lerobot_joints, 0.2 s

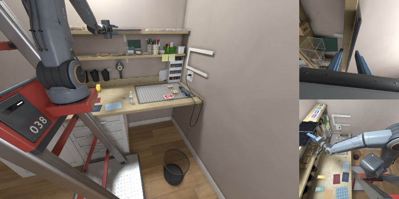R joints -82 12 114 37 -43 61, 229 718 1402, 54 84 0, 0 0 100, 42. Torso joints 737. Camera 262 -495 1351, 19 84 -51, 97 -22 -1
{"j1.pos": -81.9, "j2.pos": 12.3, "j3.pos": 114.0, "j4.pos": 37.5, "j5.pos": -42.5, "j6.pos": 60.8, "grip.pos": 33, "t1.pos": 737.1}

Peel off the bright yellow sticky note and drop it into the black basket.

{"j1.pos": -81.3, "j2.pos": 11.8, "j3.pos": 114.7, "j4.pos": 36.7, "j5.pos": -42.3, "j6.pos": 61.5, "grip.pos": 33, "t1.pos": 737.1}
